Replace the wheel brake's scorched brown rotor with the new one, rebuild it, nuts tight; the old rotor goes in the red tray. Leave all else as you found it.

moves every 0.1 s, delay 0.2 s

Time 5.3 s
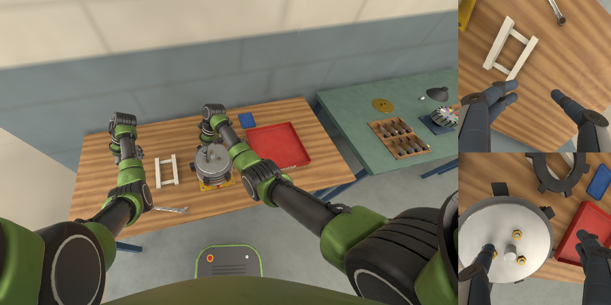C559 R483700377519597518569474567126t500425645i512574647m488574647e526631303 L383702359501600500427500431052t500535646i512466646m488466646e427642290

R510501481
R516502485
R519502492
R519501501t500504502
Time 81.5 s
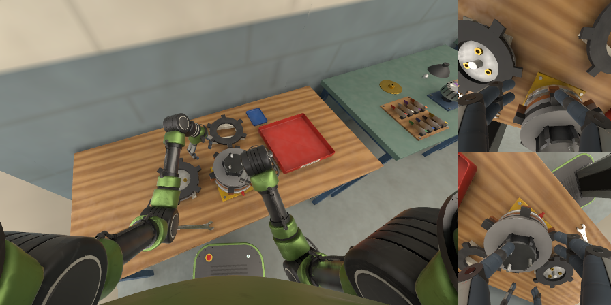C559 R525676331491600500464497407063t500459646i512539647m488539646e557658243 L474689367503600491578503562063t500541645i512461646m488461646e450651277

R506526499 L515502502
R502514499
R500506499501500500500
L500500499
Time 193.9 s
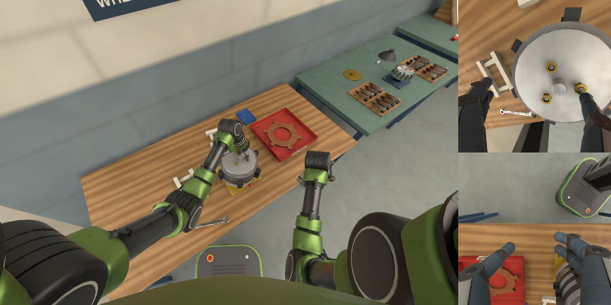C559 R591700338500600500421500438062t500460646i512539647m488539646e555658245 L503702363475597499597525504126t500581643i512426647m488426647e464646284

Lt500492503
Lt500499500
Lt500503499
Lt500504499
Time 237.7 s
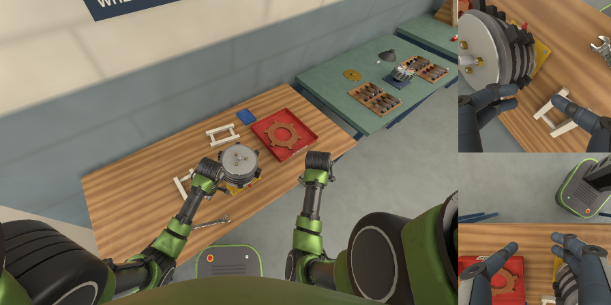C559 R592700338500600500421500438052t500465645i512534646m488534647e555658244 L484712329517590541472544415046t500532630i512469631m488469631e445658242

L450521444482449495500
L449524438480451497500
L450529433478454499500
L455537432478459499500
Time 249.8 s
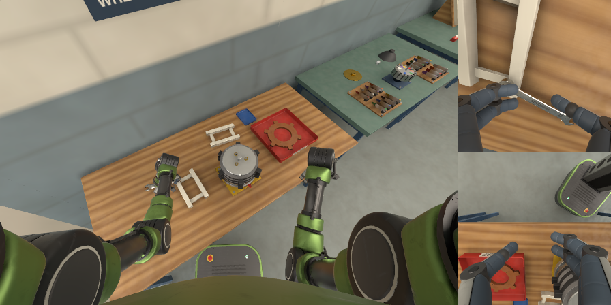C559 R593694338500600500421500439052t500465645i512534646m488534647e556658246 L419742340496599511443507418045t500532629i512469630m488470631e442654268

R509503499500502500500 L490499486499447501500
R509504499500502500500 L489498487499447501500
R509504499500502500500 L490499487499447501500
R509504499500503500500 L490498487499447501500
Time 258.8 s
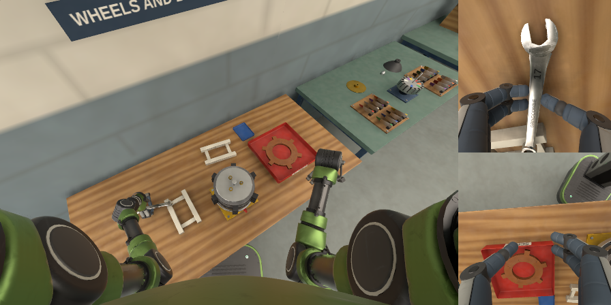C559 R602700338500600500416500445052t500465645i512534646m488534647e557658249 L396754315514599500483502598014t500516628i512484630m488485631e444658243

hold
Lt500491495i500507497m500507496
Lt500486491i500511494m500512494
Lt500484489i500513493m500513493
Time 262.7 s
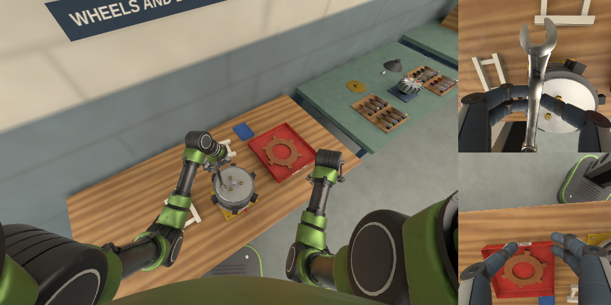C559 R602700338500600500416500445052t500465645i512534646m488534647e557658248 L491694348491599496597510522012t500515629i512485630m488486630e454654268

L567499521502531500500
L561513519502528500500
L543532513502520499500
L524545507
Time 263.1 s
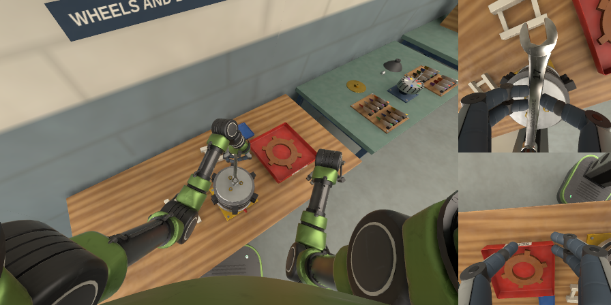C559 R602700337500600500416500445052t500465645i512534646m488534647e556658248 L513692356489599501599511488012t500515629i512485630m488486630e465646281

L508544501501505499500
L500535499
L498520499
L498510499
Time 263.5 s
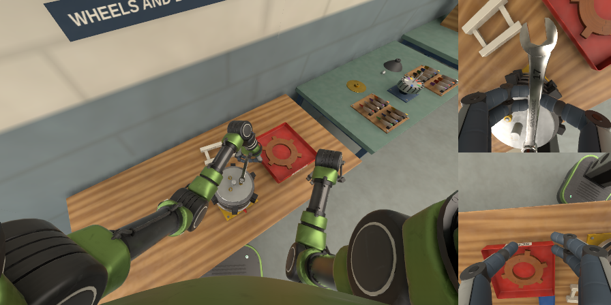C559 R602700337500600500416500445052t500465645i512534646m488534647e556658248 L522705358489599504596511474012t500515629i512485630m488486630e469644285

hold
L499500499
hold
hold
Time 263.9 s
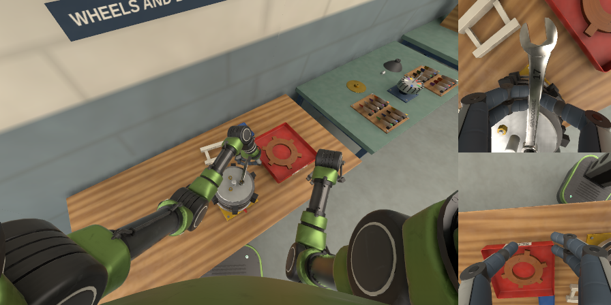C559 R602700337500600500416500445052t500465645i512534646m488534647e556658248 L522709359490599504596511474012t500515629i512485630m488486630e469644285

hold
hold
L498498498
hold
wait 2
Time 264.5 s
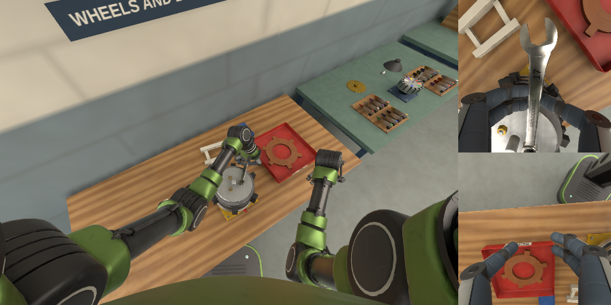C559 R602700337500600500416500445052t500465645i512534646m488534647e556658248 L521708358490599504596511474012t500515629i512485630m488486630e469644285

L498501500499500498500
L498503501498500496500
L498504501498500495500
L499505500
L499505499
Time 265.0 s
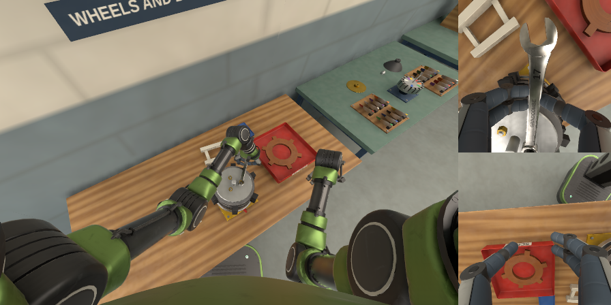C559 R602700337500600500416500445052t500465645i512534646m488534647e556658248 L521710359493600503596507474012t500515629i512485630m488486630e468644285

L499505499
hold
hold
hold
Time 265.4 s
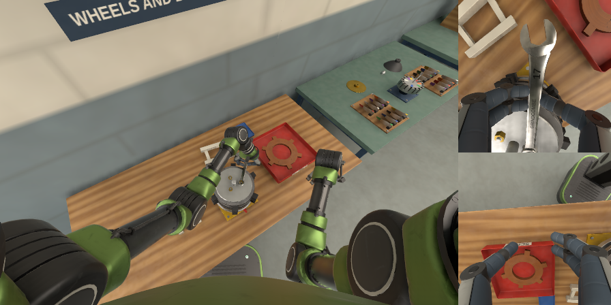C559 R602700337500600500416500445052t500465645i512534646m488534647e556658248 L521711359494600502596506474012t500515629i512485630m488486630e468644286

hold
hold
L499500498500501500500
L498499499500500500500
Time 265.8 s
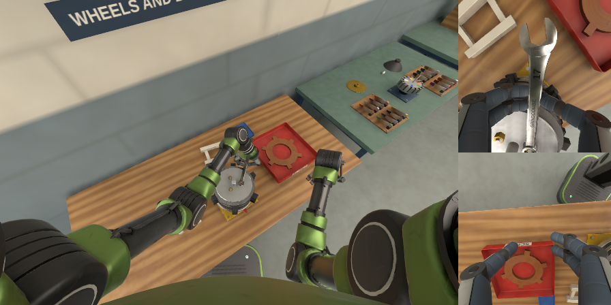C559 R602700337500600500416500445052t500465645i512534646m488534647e556658248 L521711359494600502596506474012t500515629i512485630m488486630e468644286

L498499499500499500500
L499499498500501500500
L501499497500503500500
L500499498500501500500
L498499498500498500500
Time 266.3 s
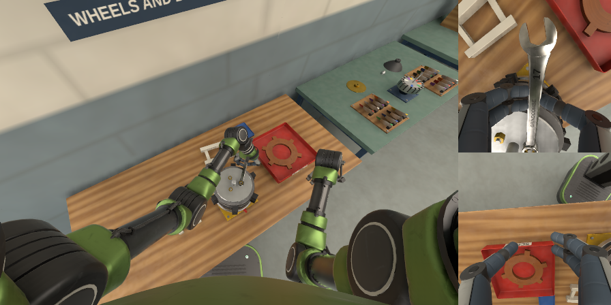C559 R602700337500600500416500445052t500465645i512534646m488534647e556658248 L521712359494600502596506473012t500515629i512485630m488486630e468643286

L499499498500499500500
L501499498500502500500
hold
L499498498501501500500
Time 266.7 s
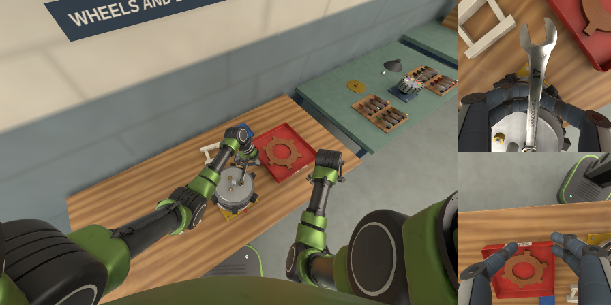C559 R602700337500600500416500445052t500465645i512534646m488534647e556658248 L521712359494600502596506474012t500515629i512485630m488486630e468643286

L498498499501499500500
hold
hold
hold
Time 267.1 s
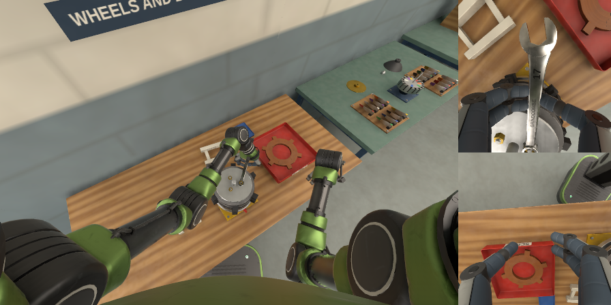C559 R602700337500600500416500445052t500465645i512534646m488534647e556658248 L522712359494600503596507472012t500515629i512485630m488486630e468644286

L504499497500505500500
L509498495500512500500
L516498491500520500500
L520498488500525500500
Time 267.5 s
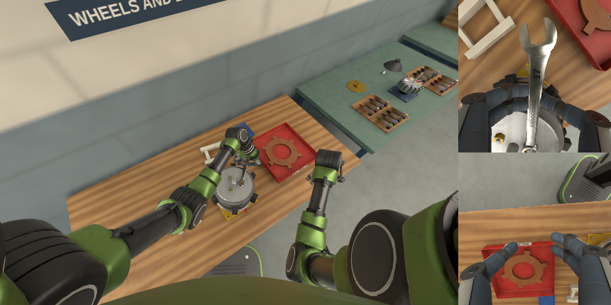C559 R602700337500600500416500445052t500465645i512534646m488534647e556658248 L523712358494600503594507466012t500515629i512485630m488486630e469643286

L522499485500529500500
L522499483500530499500
L521499481500531499500
L520498479499531499500
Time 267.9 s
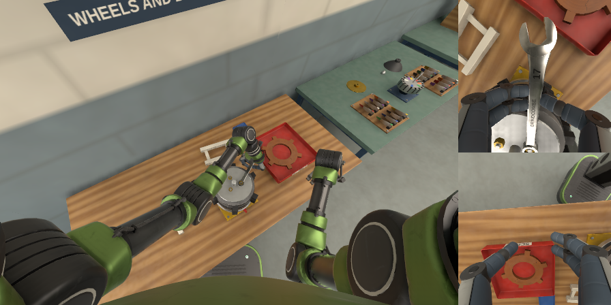C559 R602700337500600500416500445052t500465645i512534646m488534647e556658248 L529712355495600505582507443012t500515629i512485630m488486630e474640289

L518498477499531500500
L516498476500530500500
L514499474500530500500
L512499473500530500500
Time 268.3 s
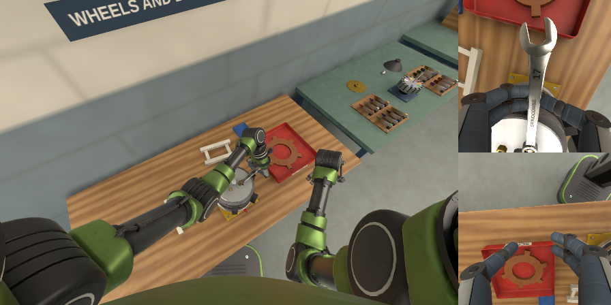C559 R602700337500600500416500445052t500465645i512534646m488534647e556658248 L536711349497600506558506419012t500515629i512485630m488486630e479637290

L509498472500531500500
L507498472500530500500
L504498475500526500500
L502498479500521500500
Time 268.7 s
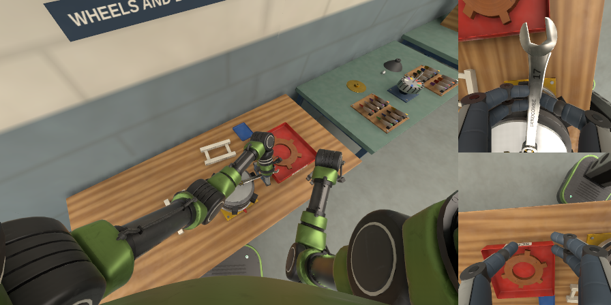C559 R602700337500600500416500445052t500465645i512534646m488534647e556658248 L540711341499600507528507404012t500515629i512485630m488486630e482637287

L500498486500513500500
hold
hold
Lm500514491
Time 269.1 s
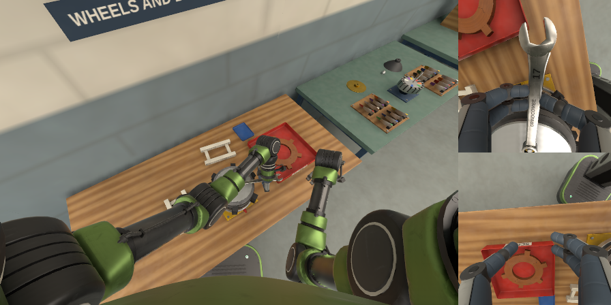C559 R602700337500600500416500445052t500465645i512534646m488534647e556658248 L541711336500600507510506401012t500514629i512485630m488486630e483638285

hold
hold
L498498502500495500500
L498498505500492500500
L498497506500492501500
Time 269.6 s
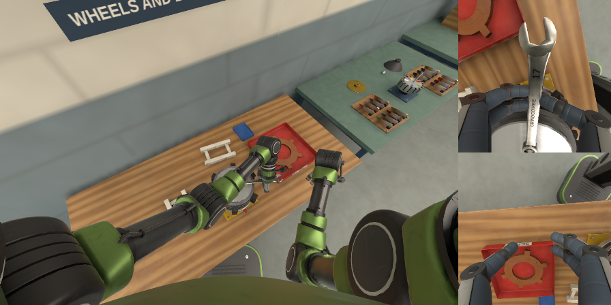C559 R602700337500600500416500445052t500465645i512534646m488534647e556658248 L541711336500600506510506401012t500514629i512485630m488486630e483637285

L499496504500494502500
R499499499 L499496502500497503500
L499496500500499503500
hold
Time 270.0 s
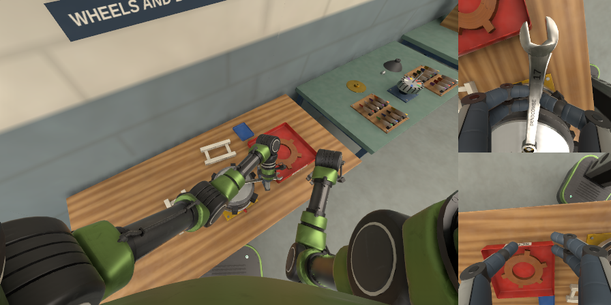C559 R602700337500600500416500445052t500465645i512534646m488534647e556658248 L541711338497600506517506402012t500515629i512485629m488486630e484636287

L498497499500500502500
hold
hold
L498498499
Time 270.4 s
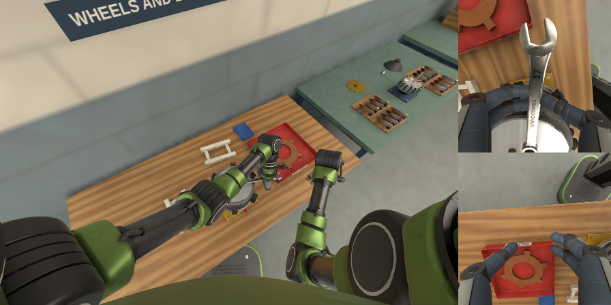C559 R602700337500600500416500445052t500465645i512534646m488534647e556658248 L540710338495600506517506402012t500515629i512485629m488486630e485635288

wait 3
L499492498
L498485500500498500500
L492480507500488500500
L485480515500476499500
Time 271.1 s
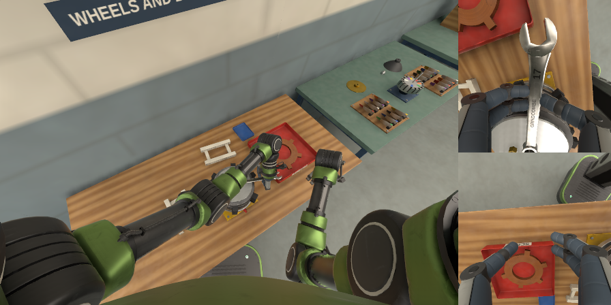C559 R602700337500600500416500445052t500465645i512534646m488534647e556658248 L540709338495600506517506402012t500515629i512485629m488486630e484636287

L479484522500467498500
L477488526500462498500
L476491527500460497500
L476493527500459497500
